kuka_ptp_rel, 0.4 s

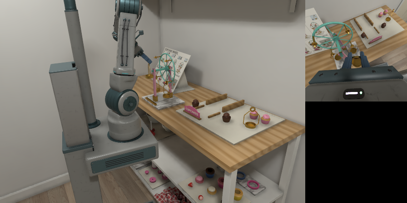R joints -21 12 61 114 -56 75 -64, 313 357 1164, 67 -14 -73, -21 -98 0, 25. Torso joints 548. Base. Camera -108 -881 1464, 30 87 -39, 94 -35 -5

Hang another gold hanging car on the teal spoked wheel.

PTP_REL {A1 9.99, A2 -4.05, A3 -0.42, A4 4.34, A5 -3.82, A6 -18.63, A7 -14.56}
GRIP(0.0)
